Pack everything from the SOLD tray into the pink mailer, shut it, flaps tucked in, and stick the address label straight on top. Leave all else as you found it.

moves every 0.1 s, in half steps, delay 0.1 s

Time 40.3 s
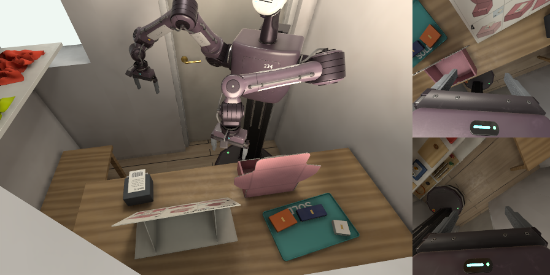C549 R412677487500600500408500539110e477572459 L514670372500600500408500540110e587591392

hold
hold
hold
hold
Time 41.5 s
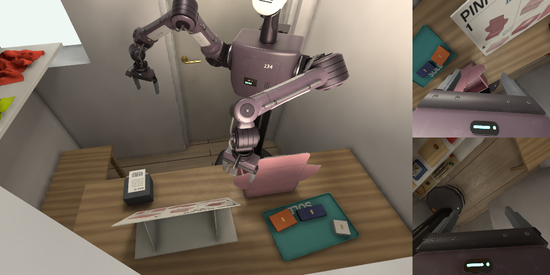C549 R413677486500600501408500539110e478572459 L525676346497600502416496554088e590594389

L577544441499520502494
L581552454498522501500
L581560462498524499500e544536473
L580568473498526499500e546548470
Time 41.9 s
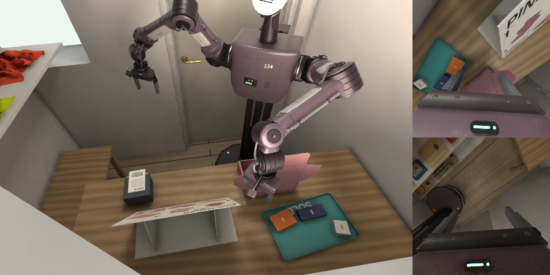C549 R413677487500600500408500539110e477572459 L542688334497600502426496568082e600600383

L577574478498528499500e549550474
L577576486498530499500e548550478
L576578491498530499497e547550482
L573578494498532499500e544554485
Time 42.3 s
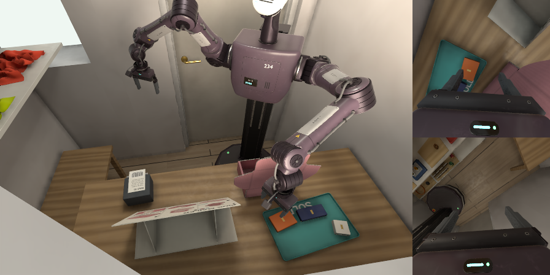C549 R413677487500600501408500539110e477572459 L557703331498600501441498581082e610607379

L567576495498532499500e538550489
L556564499498526499500e531544493
L540544501498518499500e522536496
L521522502499510498500
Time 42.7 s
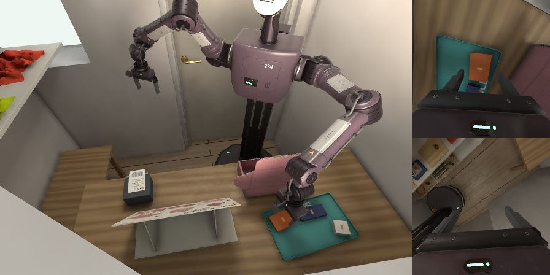C549 R413677486500600501408500539110e477572459 L571720329500600500461500592079e621619377

hold
hold
hold
hold
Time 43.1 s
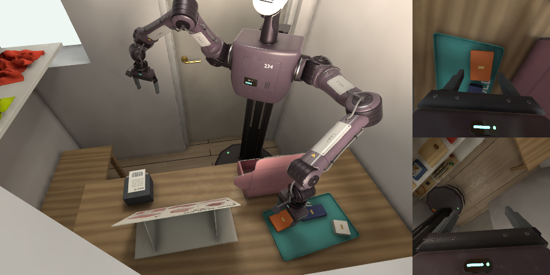C549 R413677487500600501408500539110e477572459 L571720329500600500463500593079e621620377

hold
L503498503
L503496503
hold
hold
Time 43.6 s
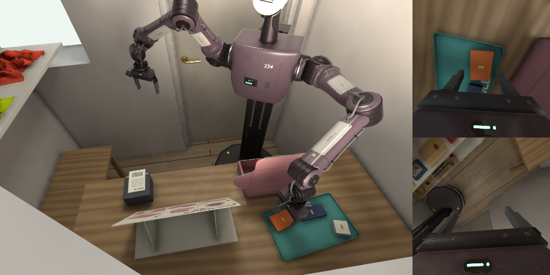C549 R413677487500600501408500539110e477572459 L572720330500600500463500593079e621620377

hold
L505524503
L507548502
L504558501
L504554499498498501500
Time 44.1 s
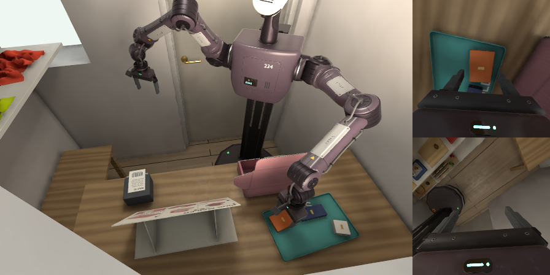C549 R413677487500600501408500539110e477572459 L572727330500600500462500593079e620625376

L502546501
L503536503
L501520504
hold
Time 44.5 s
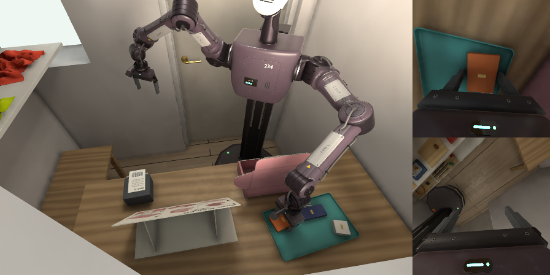C549 R413677487500600501408500539110e477572459 L573737330500600500462500592079e619629376

hold
L502498501501500502460
L502498501501500502460
L502498501500500500460
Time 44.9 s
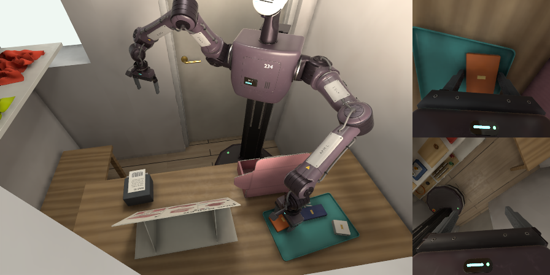C549 R413677487500600501408500539110e477572459 L572737330500600500462500592079e619630376

hold
hold
L502498501500500500460
L502498501500500500490
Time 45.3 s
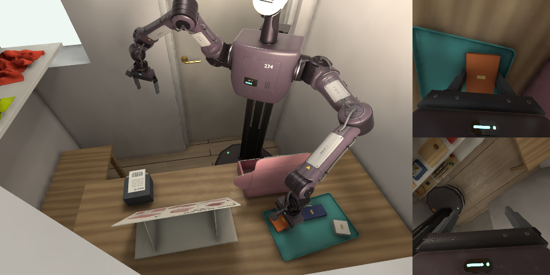C549 R413677487500600501408500539110e477572459 L572737330500600500462500592067e619629376

L501498502500500500490
L501498502500500500490
hold
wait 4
L502472501
